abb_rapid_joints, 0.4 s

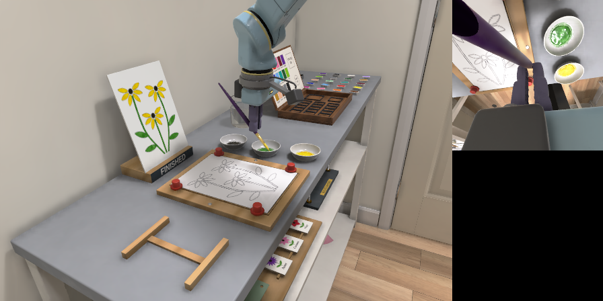R joints -35 46 -40 100 25 53 -37, 595 80 97, 7 -2 -100, 1 -100 2, 7. Torso joints 504. Camera 304 664 355, 48 -76 -44, -86 -51 -5
MoveAbsJ [-35.5,45.6,-40.1,99.6,24.6,52.6,-36.7], vmax, fine, tool0;
g_MoveTo 7.1;
Set_torso [503.8];

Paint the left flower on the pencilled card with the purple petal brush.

MoveAbsJ [-38.2,54.5,-39.6,79.9,19.7,64.2,-26.7], vmax, fine, tool0;
g_MoveTo 0.1;
